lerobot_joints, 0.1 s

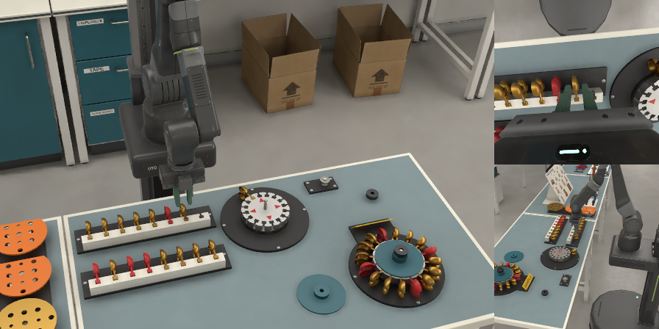R joints -6 30 113 1 37 4, 414 -25 61, 0 1 -100, -2 100 1, 21. Torso joints 484. Base. Camera 1700 -256 1313, -72 23 -65, 27 96 3
{"j1.pos": -6.3, "j2.pos": 30.1, "j3.pos": 112.7, "j4.pos": 0.9, "j5.pos": 37.4, "j6.pos": 4.3, "grip.pos": 19, "t1.pos": 483.6, "forward.pos": 0.0, "left.pos": 0.0, "turn_left.pos": 0.0}

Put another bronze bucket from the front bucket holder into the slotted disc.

{"j1.pos": -6.2, "j2.pos": 34.7, "j3.pos": 113.6, "j4.pos": 0.3, "j5.pos": 31.9, "j6.pos": 4.7, "grip.pos": 19, "t1.pos": 483.7, "forward.pos": 0.0, "left.pos": 0.0, "turn_left.pos": 0.0}
